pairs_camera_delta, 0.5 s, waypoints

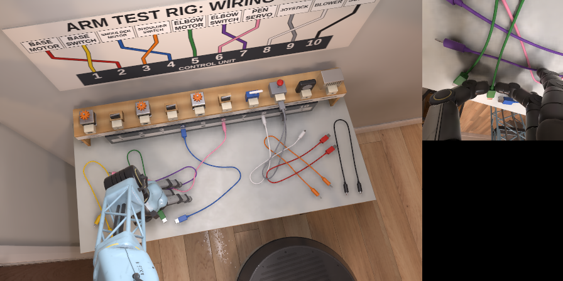R -169 225 1123, 17 40 90, 80 -59 12, 9, tips 0 -19 158, 30 99 174, 0 14 160, -30 96 175. Base. Camera 1157, 0 -30 -96

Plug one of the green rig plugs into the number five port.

position x=+2 y=+0 z=+10 rotation rx=-2.2 ry=-1.5 rz=+0.2 grip=+14 thumb thumb_x=+0 thumb_y=-6 thumb_z=-1 index index_x=+0 index_y=+31 index_z=-22 middle middle_x=+0 middle_y=+8 middle_z=-1 ring ring_x=+0 ring_y=+28 ring_z=-19 | base forward=+0 left=+0 turn_left=-0.1
